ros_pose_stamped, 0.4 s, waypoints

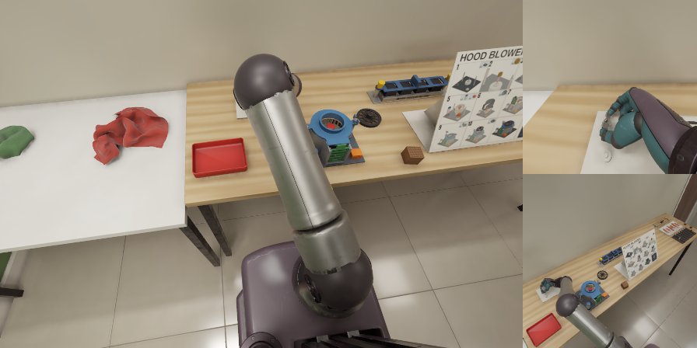R 728 119 28, 11 67 -73, 99 -16 0, 18, tips 15 24 124, 15 68 125, 6 45 62, -10 43 56, -22 42 51. Base. Camera 11 146 646, 51 -7 -86, -13 -99 0
pose: {position: {x: 0.7284, y: 0.1185, z: 0.0278}, orientation: {x: -0.710, y: -0.601, z: -0.280, w: 0.237}}
gripper: {position: 0.0178}
thumb: {thumb_x: 0.0147, thumb_y: 0.0237, thumb_z: 0.1239}
index: {index_x: 0.0146, index_y: 0.0678, index_z: 0.1251}
middle: {middle_x: 0.0064, middle_y: 0.0453, middle_z: 0.0624}
ring: {ring_x: -0.0102, ring_y: 0.0428, ring_z: 0.0561}
little: {little_x: -0.0219, little_y: 0.0416, little_z: 0.0514}
base: {forward: 0.0000, left: 0.0000, turn_left: 0.000}

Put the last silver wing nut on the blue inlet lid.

pose: {position: {x: 0.7280, y: 0.1160, z: 0.0223}, orientation: {x: -0.710, y: -0.601, z: -0.281, w: 0.237}}
gripper: {position: 0.0035}
thumb: {thumb_x: 0.0147, thumb_y: 0.0267, thumb_z: 0.1239}
index: {index_x: 0.0156, index_y: 0.0648, index_z: 0.1251}
middle: {middle_x: 0.0064, middle_y: 0.0445, middle_z: 0.0630}
ring: {ring_x: -0.0106, ring_y: 0.0424, ring_z: 0.0556}
little: {little_x: -0.0212, little_y: 0.0407, little_z: 0.0522}
base: {forward: 0.0000, left: 0.0001, turn_left: 0.000}
